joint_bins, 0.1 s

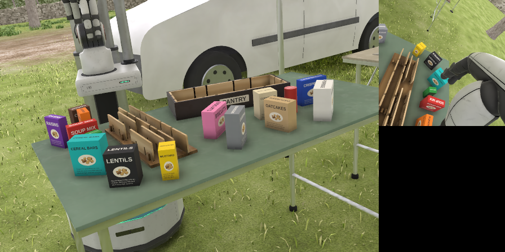R joints 0 -17 118 -13 49 -12, 538 23 372, 0 0 -100, 100 0 0, 136, tips 21 -16 175, 34 148 177, 9 149 178, -14 57 94, -30 55 85. Torso joints 516. Base. Camera 1948 50 491, -92 17 -34, 23 97 -12

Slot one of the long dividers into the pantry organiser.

124 128 130 121 125 140 239 128 132 128 128 124 128 128 124 128 128 128 128 128 128 128 128 128 128 128
